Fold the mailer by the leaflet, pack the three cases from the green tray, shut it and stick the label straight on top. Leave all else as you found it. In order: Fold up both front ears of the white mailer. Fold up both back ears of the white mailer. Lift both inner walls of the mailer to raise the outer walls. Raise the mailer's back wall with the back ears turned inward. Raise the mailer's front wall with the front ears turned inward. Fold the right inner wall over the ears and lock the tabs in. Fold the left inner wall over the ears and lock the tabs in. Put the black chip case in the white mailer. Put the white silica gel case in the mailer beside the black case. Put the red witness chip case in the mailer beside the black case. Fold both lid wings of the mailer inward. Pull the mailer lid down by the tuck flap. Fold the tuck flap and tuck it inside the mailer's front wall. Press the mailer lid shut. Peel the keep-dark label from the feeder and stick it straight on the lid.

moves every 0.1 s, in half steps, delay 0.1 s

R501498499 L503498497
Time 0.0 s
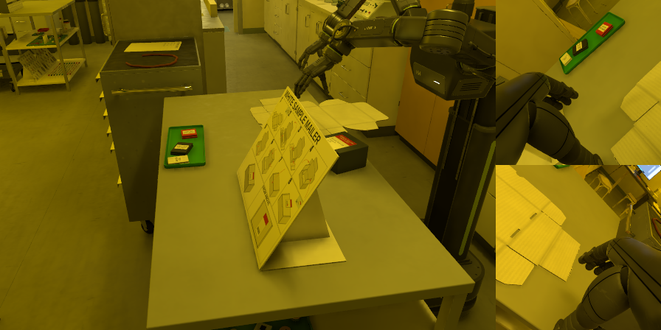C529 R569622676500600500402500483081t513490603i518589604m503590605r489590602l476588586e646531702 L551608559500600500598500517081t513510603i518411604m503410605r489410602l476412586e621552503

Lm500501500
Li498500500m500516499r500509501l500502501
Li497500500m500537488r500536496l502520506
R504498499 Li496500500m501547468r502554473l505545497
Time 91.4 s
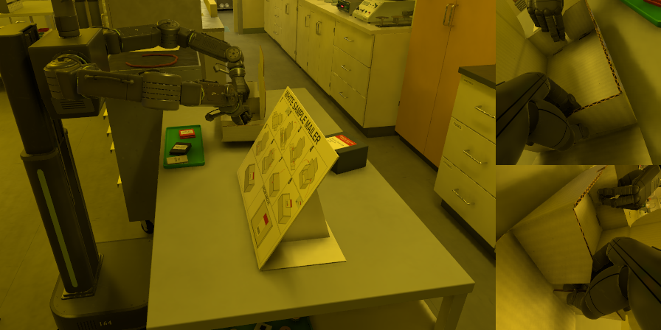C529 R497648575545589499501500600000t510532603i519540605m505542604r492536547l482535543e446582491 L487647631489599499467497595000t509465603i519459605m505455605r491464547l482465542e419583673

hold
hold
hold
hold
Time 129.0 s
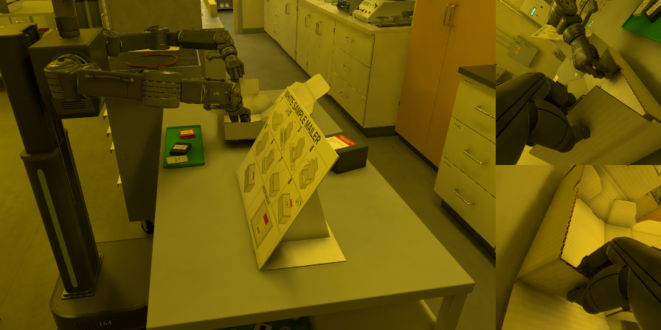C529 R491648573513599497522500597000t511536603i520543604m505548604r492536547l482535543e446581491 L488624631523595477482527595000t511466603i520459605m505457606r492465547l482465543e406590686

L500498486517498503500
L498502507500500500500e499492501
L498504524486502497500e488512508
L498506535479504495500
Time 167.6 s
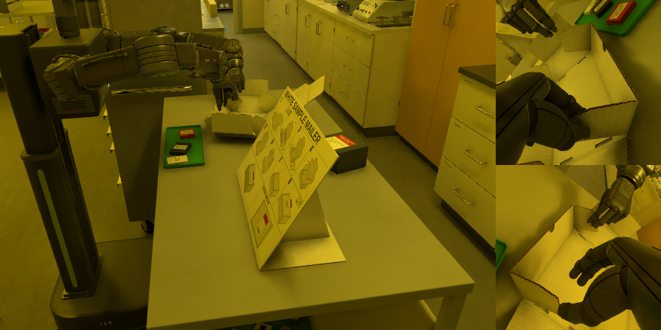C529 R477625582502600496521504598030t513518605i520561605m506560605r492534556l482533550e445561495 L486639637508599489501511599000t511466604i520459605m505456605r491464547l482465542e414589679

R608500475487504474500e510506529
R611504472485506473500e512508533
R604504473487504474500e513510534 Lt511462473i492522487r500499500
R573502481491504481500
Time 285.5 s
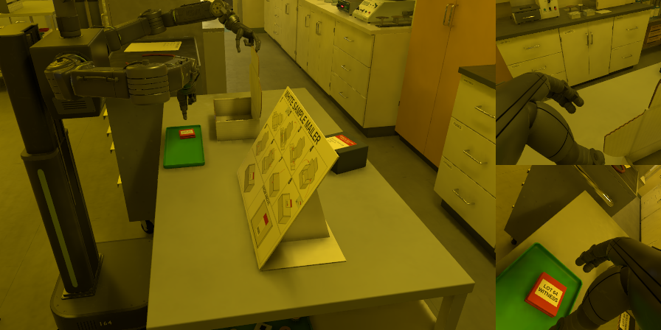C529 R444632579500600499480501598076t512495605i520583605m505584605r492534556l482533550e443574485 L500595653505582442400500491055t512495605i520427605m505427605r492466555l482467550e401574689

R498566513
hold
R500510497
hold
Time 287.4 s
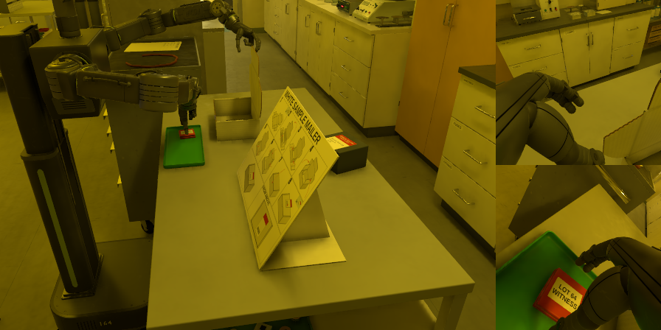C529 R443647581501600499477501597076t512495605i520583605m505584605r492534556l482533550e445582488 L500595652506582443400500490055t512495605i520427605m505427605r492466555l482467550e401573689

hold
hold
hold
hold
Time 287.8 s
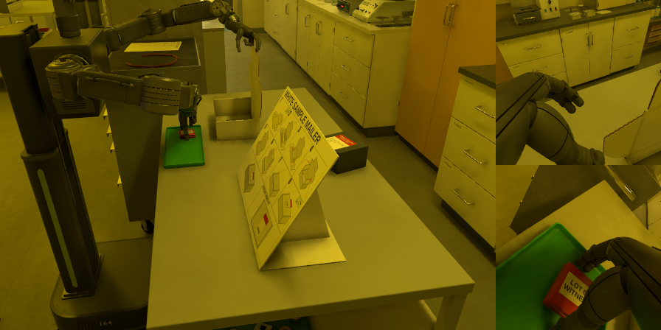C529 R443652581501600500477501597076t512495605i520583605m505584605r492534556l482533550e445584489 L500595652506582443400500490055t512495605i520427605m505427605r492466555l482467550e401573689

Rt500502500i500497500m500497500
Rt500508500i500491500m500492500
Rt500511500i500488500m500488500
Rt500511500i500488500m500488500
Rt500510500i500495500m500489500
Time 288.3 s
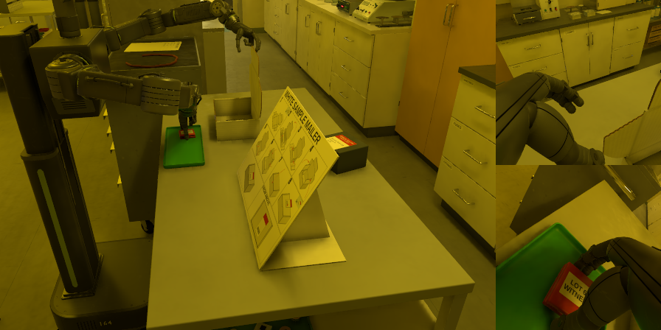C529 R443652581501600500477501597058t512504605i520573605m505575605r492534556l482533550e445584489 L500595652506582443400500490055t512495605i520427605m505427605r492466555l482467550e401573689

Rt500504500m500495500
Rt500502500i500498500m500499500
Rt501511499i499493500m500495499r500500498l500500499
Rt501519498i499490499m500492498l501500498
Rt501522497i499489499m500490498r500500497
Rt501522497i499488499m500489498l501501498
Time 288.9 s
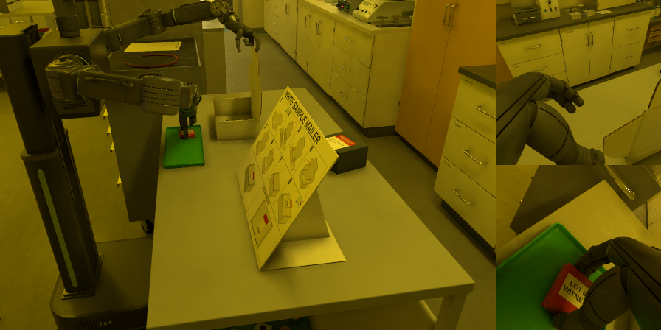C529 R443652581501600499477501597050t513507605i520570605m505570605r492534554l482533549e445584489 L500595652506582443400500490055t512495605i520427605m505427605r492466555l482467550e401573689

Rt501522497i499488499r500500498l501500498
Rr500500498l500500498
Rr500500498l500500498
hold
Rr500500498l500500498
R499494499
R497458500
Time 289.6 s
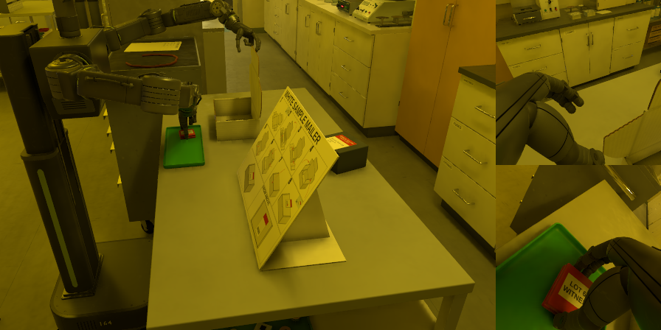C529 R443651581501600499477501597049t512507605i520569605m506570605r492534550l482533545e445584489 L500595652506582443400500490055t512495605i520427605m505427605r492466555l482467550e401573689

R497416500m499489498r500501498l500501499
R500386503500504500500
R505382506500510500500e493442496
R518406516500522500500e497444506
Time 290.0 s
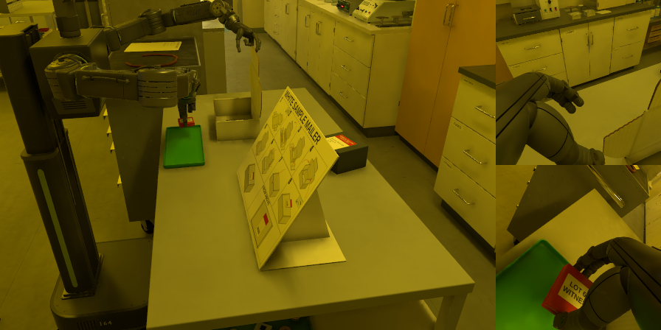C529 R443637581501600499478501598049t512507605i520569605m505569605r492535548l482534543e444579487 L500595652506582443400500490055t512495605i520427605m505427605r492466555l482467550e401573689

R530438526501534501500r499501499l500501499e502452517
R537468534501544501500e508466529 L499500499
R541486535500548500500e510472534
R540496534501548499500
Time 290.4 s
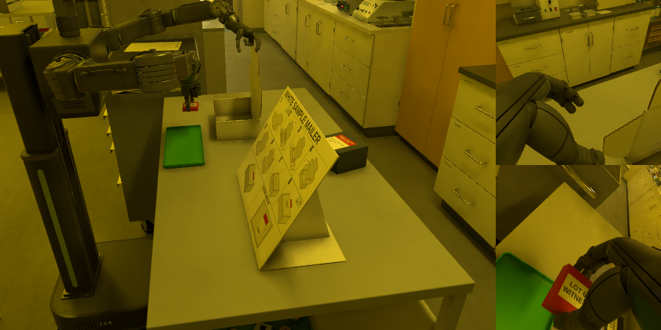C529 R449627586500600499499501600049t512507605i520569605m505569605r491535547l482535543e444570489 L500595652506582443400500490055t512495605i520427605m505427605r492466555l482467550e401573689

R540498534501548499500
R540498534501548499500
R540500534501548499500
R540500534500548497500
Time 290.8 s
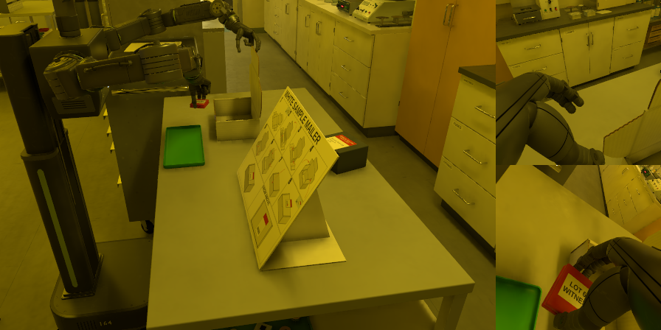C529 R456626592500600499528501596049t512507605i520569605m505569605r491535547l482535543e446566496 L500595652506582443400500490055t512495605i520427605m505427605r492466555l482467550e401573689

R540500534500548497500
R540500534500548497500
R540500534501548499500e511498555
R540500534501548499500e510496557
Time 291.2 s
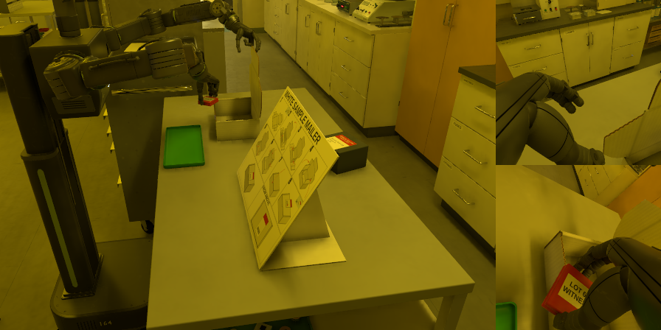C529 R463626599500600499555501584049t512507605i520569605m505569605r491535547l482535543e449565504 L500595653506582443400500490055t512495605i520427605m505427605r492466555l482467550e401573689

R540500534501548499500
R540500534500548497500
R540500534500548497500
R540500534500548497500
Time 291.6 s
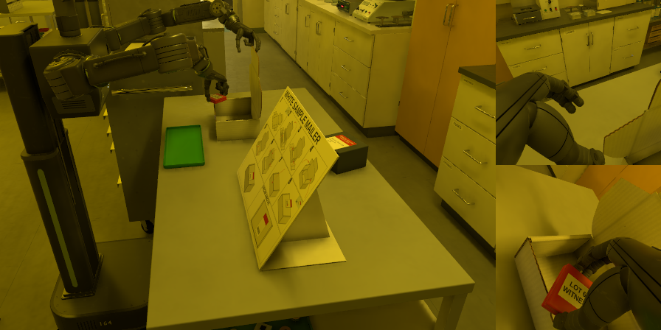C529 R471626605500600500577500564049t512507605i520569605m505569605r491535547l482535543e450565514 L500595653506582443400500490055t512495605i520427605m505427605r492466555l482467550e401573689

R540500534501548499500
R540500534501548499500
R540500534501548499500e494502575
R540500534499548499500e491506580
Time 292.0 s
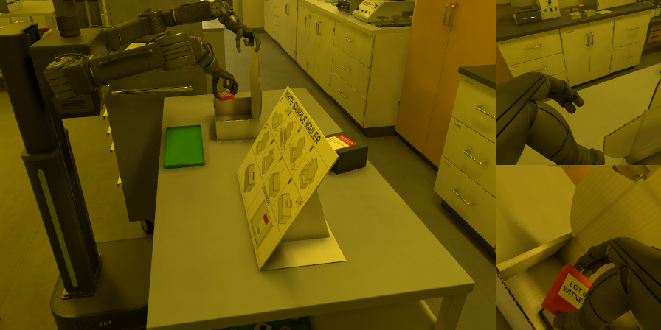C529 R478626612500600500592500539049t512507605i520569605m505569605r491536547l482535543e450566526 L500595653506582443400500490055t512495605i520427605m505427605r492466555l482467550e401573689

R539506532499546499500e489514579
R530538524500536497500
R519574515500524497500e500570544
R510600505500514497500e505602523
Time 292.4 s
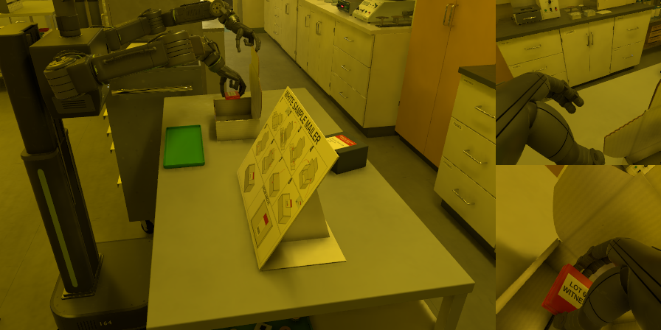C529 R485630617500600500599500515049t512507605i520569605m505569605r491536547l482535543e449568539 L500595653506582443400500490055t512495605i520427605m505427605r492466555l482467550e401573689

R503606500e504610510 Le506500497
R499594496e500598506
R496576496e496580501
R497546497e496552501
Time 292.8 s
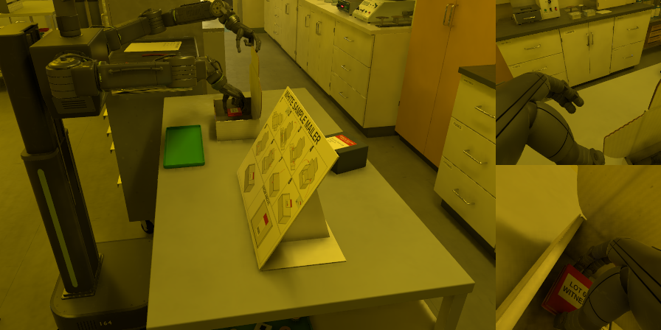C529 R486647618500600500599500511049t512507605i520569605m505569605r491536547l482535543e449585542 L500595652506582443400500490055t512495605i520427605m505427605r492466555l482467550e401573689

hold
hold
R497502497
hold
Rt500517498i500491499m500492499
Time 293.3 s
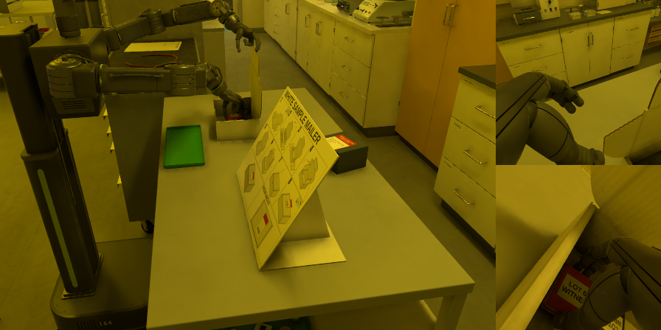C529 R486651618501600500599499511049t512507605i520569605m505569605r491536547l482535543e449591542 L500595653506582443400500490055t512495605i520427605m505427605r492466555l482467550e401573689

Rt500506500i500497500m500497500
Rt500499500i500501500m500501500
Rt500499500i500502500m500501500
Rt500499500i500502500m500502500
Rt500498500i500502500m500502500
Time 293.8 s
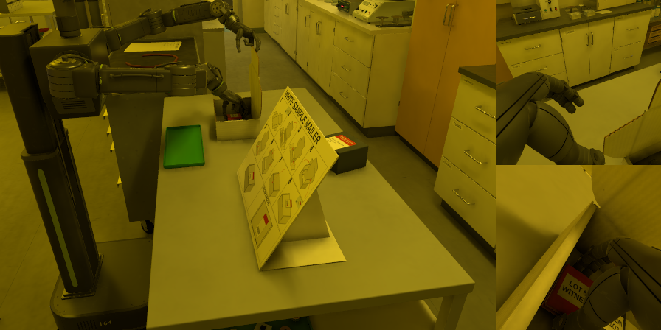C529 R486651618501600500599499511053t512505604i520571605m505571605r491536547l482535543e449591542 L500595653506582443400500490055t512495605i520427605m505427605r492466555l482467550e401573689

Rt500495500i500506500m500506500r500500501l500500501
Rt500495500i500506500m500506500r500498503
Rt500497500r500499505l500499503
Rr500499503l501498505
Rr500500502
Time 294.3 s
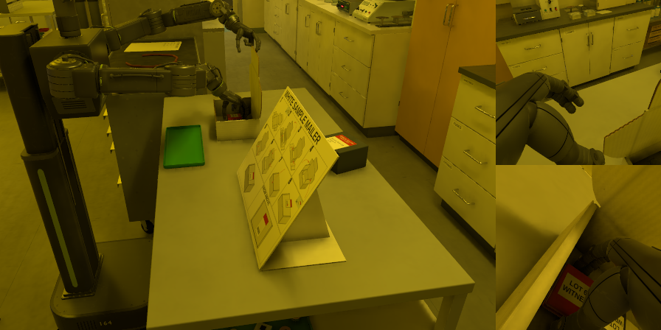C529 R486651618501600500599499511064t512500605i520577605m505577605r491534550l481535544e449591541 L500595653506582443400500490055t512495605i520427605m505427605r492466555l482467550e401573689

Rr500500502l500500502
Rl500500501
Rr500500502l500500501
Rr500500502
Rl500500501
R499492499t501503500i500498500m500497500r500500502l500500501 Lt500498500i500503500m500503500
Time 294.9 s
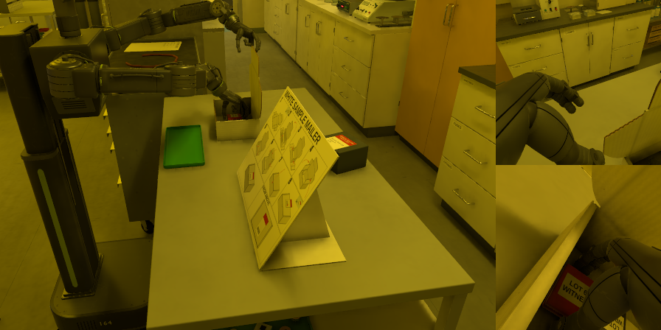C529 R486651618501600500599499511065t512500605i520578605m505578605r491534554l482533549e449591541 L500595653506582443400500490055t512495605i520427605m505427605r492466555l482467550e401573689

R499458499t501508500i500492500m500492500e503462503 L500498494t500495500i500505500m500505500
R497420497t500512500i500489500m500488500e506426500 L503500494499500501500i500505500m500505500
R497392494501500501500t500512500i500489500m500489500e500390497 L503500492t500496500i500505500m500505500
R496384484504500502500t500510499i499496499m500495499r500500499l501500500e499392484 L502502490t500496500i500505500m500504500
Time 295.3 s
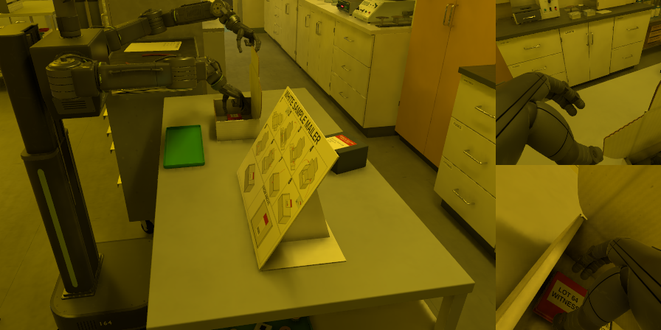C529 R486643618501600500599499511047t513509605i520569606m505569605r491534556l482533550e449585541 L501595652505582442400500490047t513491605i520432605m505432605r492466555l482467550e402573688

R497388459513500502500t500499500i500499500m500499500r501500500e503412442 L500506492501498501500t500496500m500503500
R496396429523500503500t500499500i500499500m500499500r501500500e509438398 L500504492t500496500
R496406408530500505500t501515497i500491499m500491498r500500499l500500499e507458367 L502506490t501490499i500505499m500505499r500500499l500500499
R496410397532500505500t500502500i500498500m500499500r499500500l500500501e497468354 L500504489t500499500i500501500m500501500r499500500l500501500
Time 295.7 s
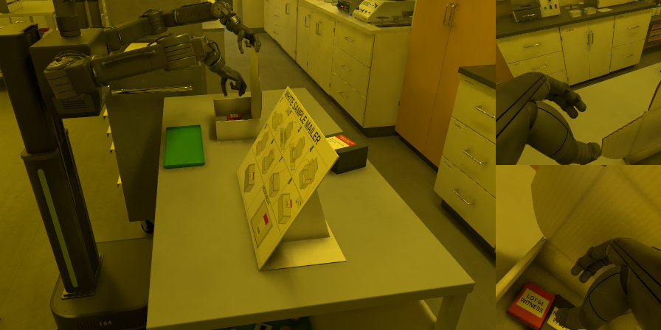C529 R485624611500600509599499511040t513513604i520565605m505565605r492534555l482533550e450569532 L501596651505582442401499490038t513487605i520436605m505436605r492466555l482467550e403573688

R495412395532500505500t501510499i500495500m500496500r499500499l500499500 L497506491i500499500
R495412395532500505500t499493501i500504500m500504501r500500501l500500501 L497506494t499503500r500500501l500500501
R497414395534500507500t500495501 L497506494t500501500m500499500
R504418394534500507500i500503500 L497506494
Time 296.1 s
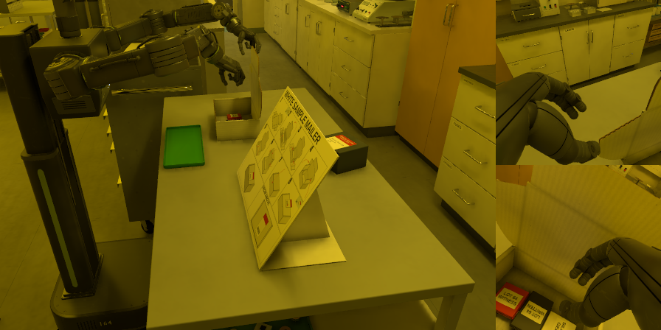C529 R485609594498596528599499511030t513519604i520562605m505562605r492534555l482533550e449564506 L502598650505582443401499490036t513485604i520436605m505437605r492467555l482467550e403574688

R520430390532500505500 L499506493
R539444389528500504500t500499500 L499506493
R562462394523500503500 L499506493
R579476400520500503500 L499506493
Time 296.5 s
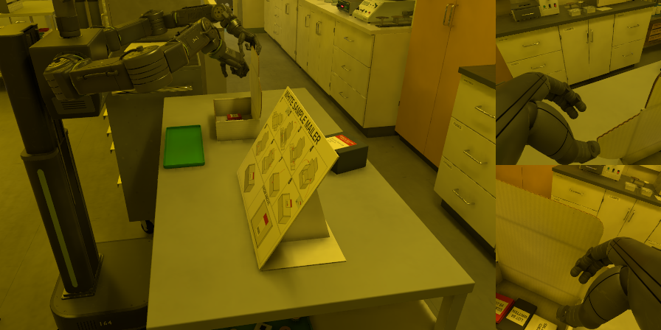C529 R489597576495589546599500511036t513515605i520564605m505564605r492534556l482533550e441566484 L502599649505582443401499490037t513485604i520436605m505436605r492466556l482467551e403574688

R590490406517500503500 L497506494
R592500416514500500500 L497506494
R575522446511500500500 L497504494
R553542477 L497504494
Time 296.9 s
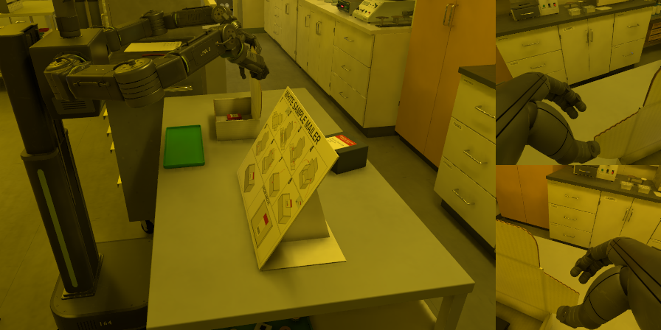C529 R505595560493583555599501511037t513515605i520564605m505564605r492534556l482533550e437572476 L502600648505582443401499490037t513485604i520436605m505436605r492466556l482467551e403575688

R527538497504502499500
R510522502
hold
hold
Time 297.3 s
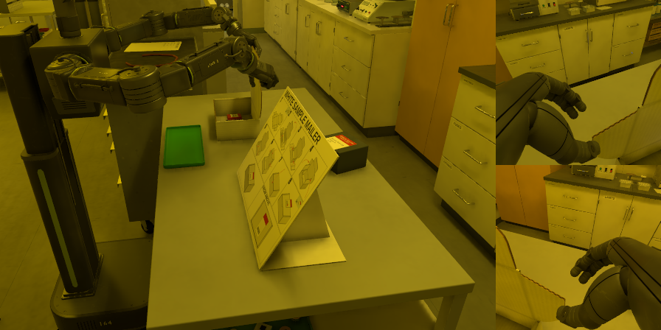C529 R511601559493582557599501511037t513515605i520564605m505564605r492534556l482533550e438576477 L502601648505582443401499490037t513485604i520436605m505436605r492466556l482467551e403575688

R497498500
hold
hold
R497498503 L497500500
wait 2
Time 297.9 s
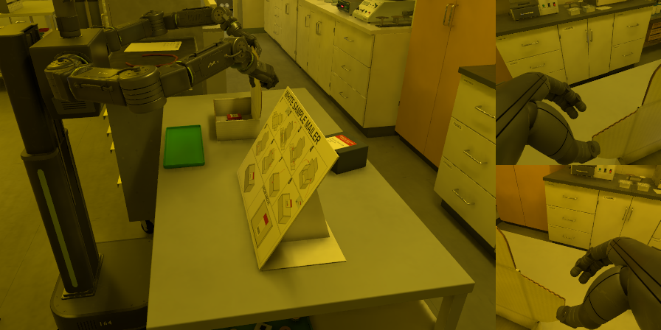C529 R511601559493582557599501511037t513515605i520564605m505564605r492534556l482533550e438576477 L502601648505582443401499490037t513485604i520436605m505436605r492466556l482467551e403575688

hold
R497498500
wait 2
R497520514e507500510 L498520486e507500496
R496544528499498501500 L499542470
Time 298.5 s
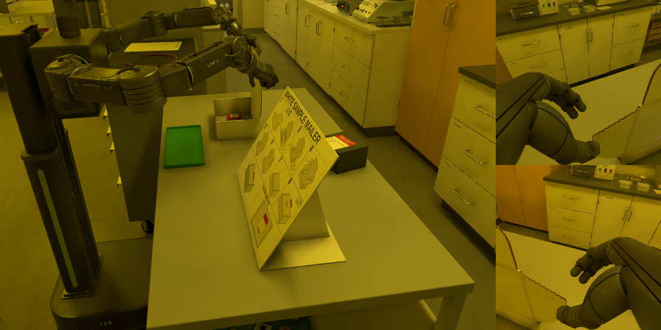C529 R511601560493582557599501511037t513515605i520564605m505564605r492534556l482533550e438576477 L502601648505582443401499490037t513485604i520436605m505436605r492466556l482467551e403575688

R496562537 L500558459499500501500
R498562535 L500558459
R496544525501500501500 L497540470
L496518484
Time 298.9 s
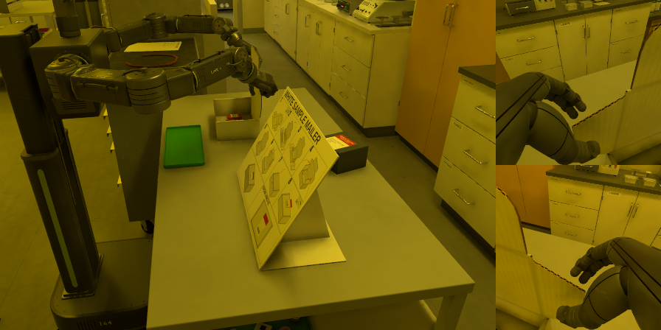C529 R510612566492582556599502512037t513515605i520564605m505564605r492534556l482533550e441579481 L502612641504582442401498490037t513485604i520436605m505436605r492466556l482467551e404578687

hold
hold
hold
Rt500503500i500498500m500498500 Lt500497500i500502500m500502500
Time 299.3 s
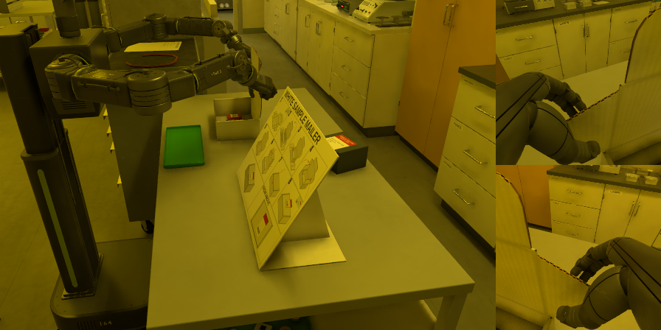C529 R510612567492582557599502512037t513515605i520564605m505564605r492534556l482533550e441579481 L502612640505582442401498490037t513485604i520436605m505436605r492466556l482467551e405578687

Rt500506500i500496500m500496500 Lt500495500i500504500m500504500
Ri500496500m500496500 Lt500495500i500504500m500504500
Rt500505500i500496500m500496500 Lt500496500i500504500m500504500
Rt500504500i500496500m500496500 Lt500496500i500504500m500504500
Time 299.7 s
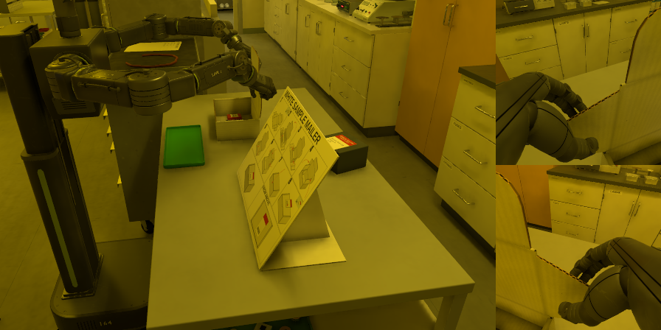C529 R510612567492582557599502512028t513520605i520560605m505560605r492534556l482533550e441579481 L502612640504582442401498490028t513481604i520440605m505440605r492466556l482467551e405578687

Rt500504500i500496500m500496500 Lt500496500i500504500m500504500
Rt500504500i500496500m500496500 Lt500496500i500504500m500504500
Rt500504500i500496500m500496500 Lt500496500i500504500m500504500
Rt500505500i500496500m500496500 Lt500496500i500504500m500504500
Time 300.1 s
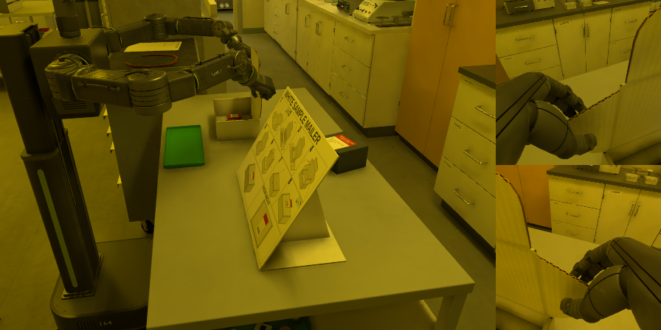C529 R510612567492582557599502512018t513524605i520555605m505556605r492534556l482533550e441579481 L502612640504582442401498490019t513476605i520444605m505445605r492466556l482467551e405578687

Rt500505500i500496500m500496500 Lt500496500i500504500m500504500
Rt500505500i500496500m500496500 Lt500496500i500504500m500504500
Rt500505500i500496500m500496500 Lt500496500i500504500m500504500
Rt500505500i500495500m500496500 Lt500496500i500505500m500504500
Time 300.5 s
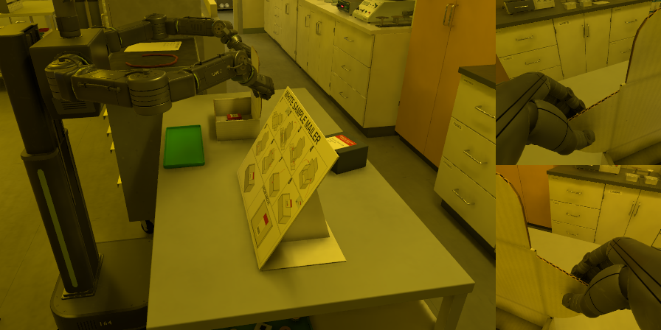C529 R510612567492582557599502512008t513530605i520551605m505551605r492534556l482533550e441579481 L502612640504582442401498490010t513472605i520449605m505450605r492466556l482467551e405578687

Rt499505500i500495500m500496500 Lt499496500i500505500m500505500
Rt499505500i500495500m500496500 Lt499495500i500505500m500505500
Rt500501499i500496500m500495500 Lt500495500i500505500m500505500
Rt500504499i500499500m500499500 Lt500498500i500503500m500501500
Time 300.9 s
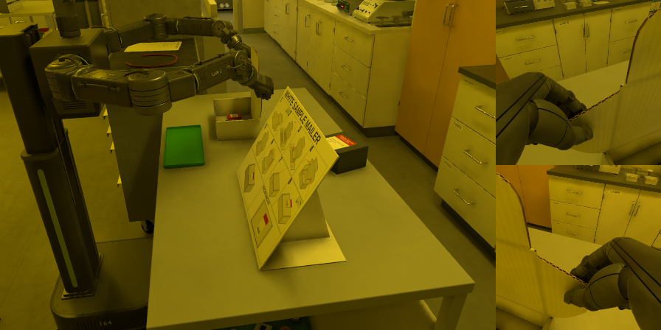C529 R510612567492582557599502512000t513533605i520546606m505547605r492534556l482533550e441579481 L502612640505582442401498490001t512468605i520454606m505454606r492466556l482467551e405578687

Rt502520491i498492496m500493496r500500498l500500499 Lt502483492i498508496m499507495r500500499l500500498
Rt505536480i496485492m499487491l500500498 Lt505468481i496515492m499514490r500500497
Rt507542470i495479488m498481487r500500497l501500498 Lt507460471i495520488m499519487l501500498
Rl501500498 Lt507462473l501499498
